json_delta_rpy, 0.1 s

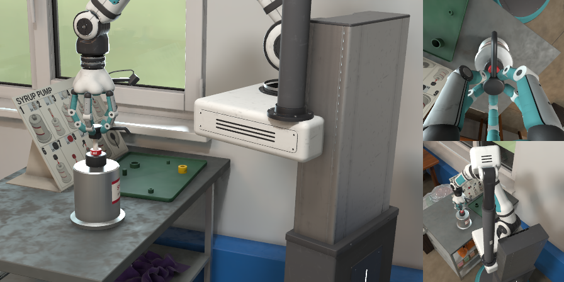R 505 197 252, 0 0 -100, 6 100 0, 33, tips 0 -24 146, 24 -8 146, 15 20 146, -15 20 146, -23 -7 146. Base. Camera -700 1194 692, 61 -74 -29, -76 -64 2

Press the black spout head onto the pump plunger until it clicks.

{"arm": {"position": {"x": 0.1, "y": 0.1, "z": -3.6}, "grip": 0.12}}
